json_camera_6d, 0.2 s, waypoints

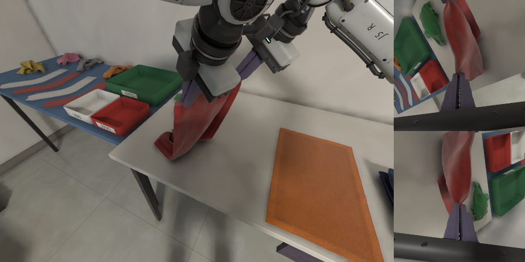R 112 -148 474, -37 36 86, -52 -84 13, 3. L -25 -77 393, -27 29 92, 52 85 -12, 3. Base. Head -3 43. Camera 1288, 0 -73 -68
{"right": {"position": [0.112, -0.148, 0.474], "rotation": [-0.770, 0.396, -0.500, -0.520, -0.844, 0.131], "gripper": 0.003}, "left": {"position": [-0.025, -0.077, 0.393], "rotation": [0.813, -0.442, 0.380, 0.516, 0.849, -0.116], "gripper": 0.003}, "base": [0.000, 0.000, 0.000], "head": [-0.052, 0.752]}

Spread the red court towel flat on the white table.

{"right": {"position": [0.107, -0.173, 0.454], "rotation": [-0.826, 0.354, -0.440, -0.440, -0.891, 0.110], "gripper": 0.002}, "left": {"position": [-0.038, -0.110, 0.383], "rotation": [0.870, -0.383, 0.309, 0.430, 0.897, -0.099], "gripper": 0.003}, "base": [0.000, 0.000, 0.000], "head": [-0.051, 0.750]}
